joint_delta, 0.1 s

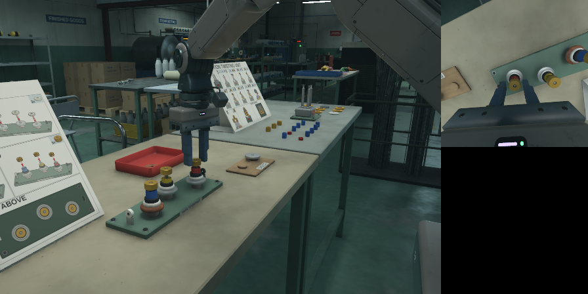R joints -13 44 -37 85 29 61 167, 628 -107 84, 0 0 -100, 30 95 0, 35. Torso joints 493. Base. Camera 232 543 326, 44 -86 -27, -89 -46 0

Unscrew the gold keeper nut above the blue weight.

R486483495492488521505500 B500500500
